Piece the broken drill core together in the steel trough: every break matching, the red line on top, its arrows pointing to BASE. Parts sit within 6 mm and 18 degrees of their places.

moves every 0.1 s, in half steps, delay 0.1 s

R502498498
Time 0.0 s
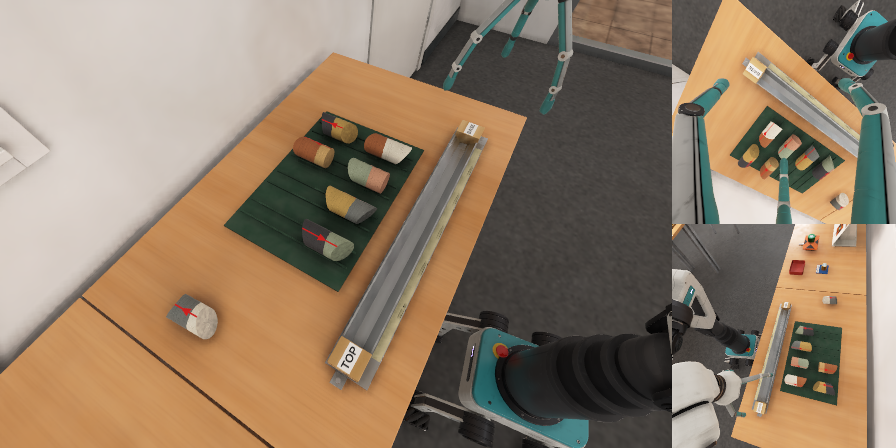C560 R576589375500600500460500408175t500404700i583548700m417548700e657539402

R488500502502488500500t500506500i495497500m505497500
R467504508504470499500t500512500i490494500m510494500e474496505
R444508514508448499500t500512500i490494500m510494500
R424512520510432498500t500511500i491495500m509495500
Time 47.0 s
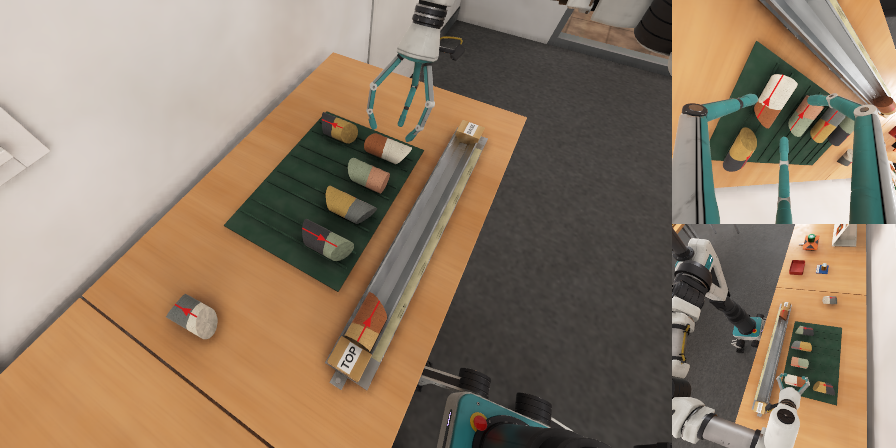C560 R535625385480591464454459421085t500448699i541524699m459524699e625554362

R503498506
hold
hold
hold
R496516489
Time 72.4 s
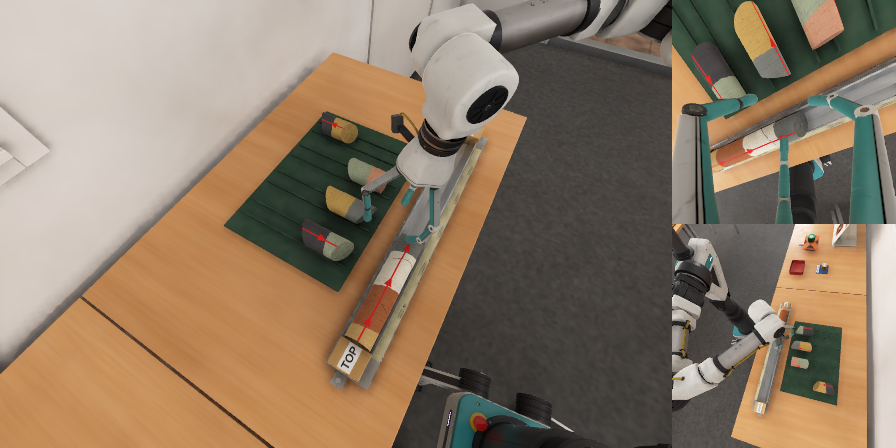C560 R528628326485599499599515504085t500448699i541524699m459524699e619549362

R459494576496418523500
R459494576492416524500
R457496577490416522500
R457496577487416521500
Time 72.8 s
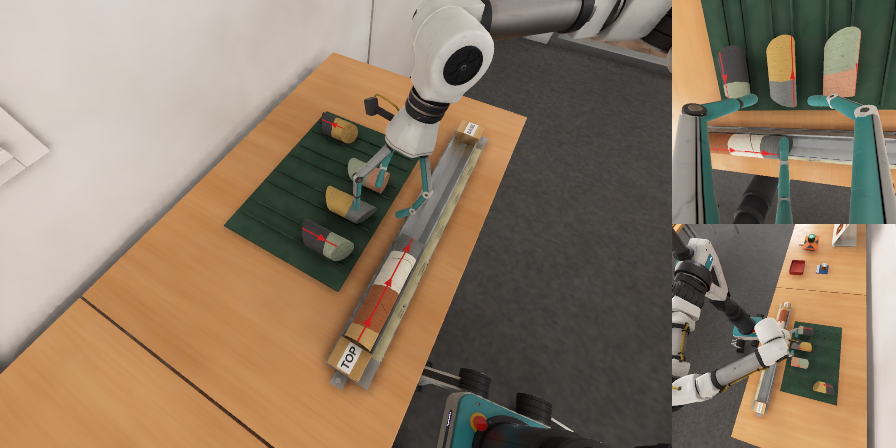C560 R521628337477597487586526544085t500448699i541524699m459524699e625553362

R454498575487420519500
R459500564487428517500e450500505
R466506549488440514500
R477504529492460510500
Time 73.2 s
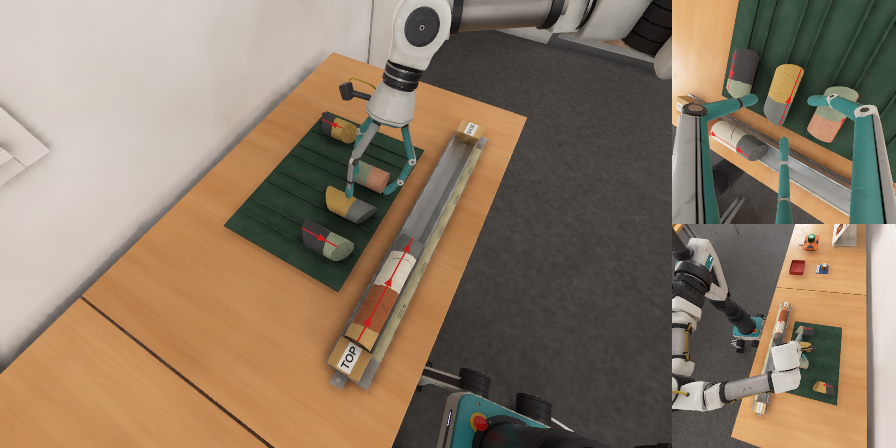C560 R514628347478593470559537572085t500448699i541524699m459524699e621555362

R488502512497478507500
hold
hold
hold
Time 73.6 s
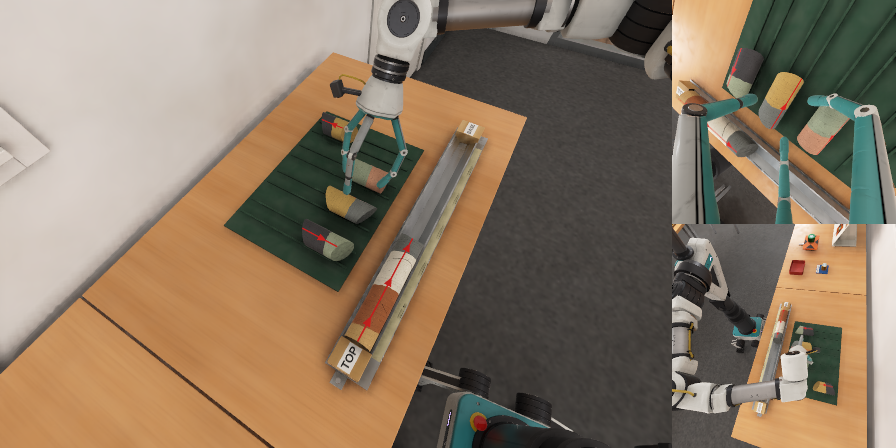C560 R512628349479591465548541578085t500448699i541524699m459524699e616555363

hold
R496518491
R493538483
R487560474
R483568471
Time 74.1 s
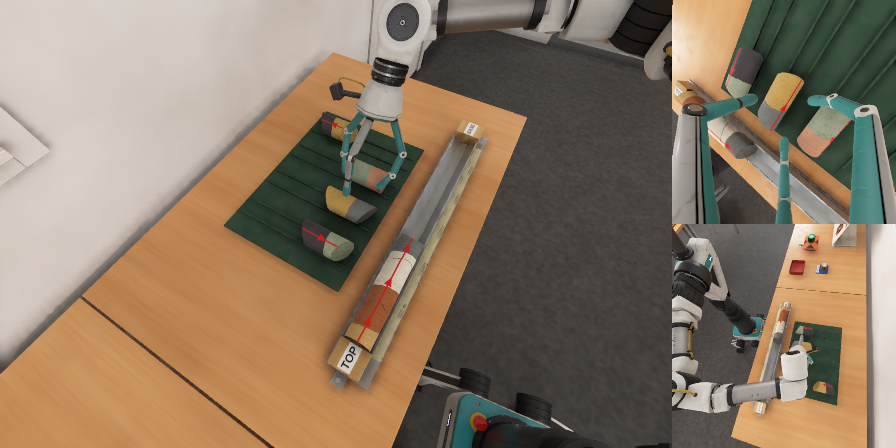C560 R512630349479591465548541578085t500448699i541524699m459524699e616555363

R485562472
R488550478
R493530485
hold
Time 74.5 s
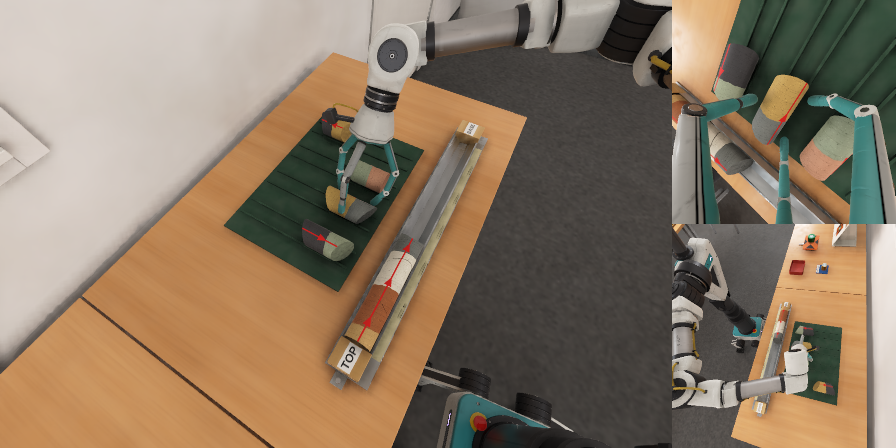C560 R509640345479591465548541578085t500448699i541524699m459524699e612557363

R501504494
hold
R502498498
hold
